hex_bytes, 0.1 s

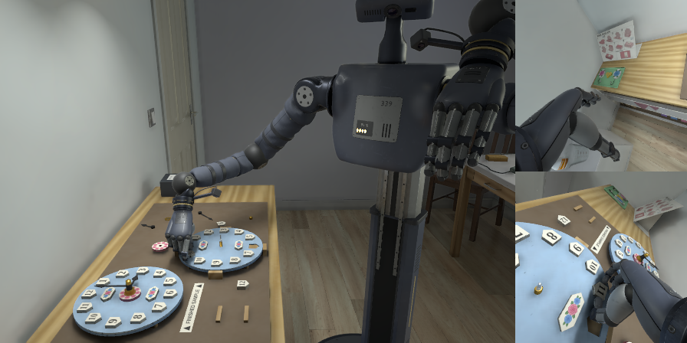R -221 571 969, 1 100 0, -1 0 -100, 17, tips 18 24 107, 17 69 108, 7 45 63, -10 42 56, -22 42 51. L 274 151 514, 0 100 0, 66 0 75, 96, tips 15 12 123, 21 -106 124, 4 -106 125, -12 -107 122, -28 -104 102. Base. Camera 607, -1 30 95, 100 2 0

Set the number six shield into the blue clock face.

800800800800800800CAA8008008008008008008007FA8388067ED81E7FB800828800800800800800800000800800800800800800800800800800800800800800800800800800
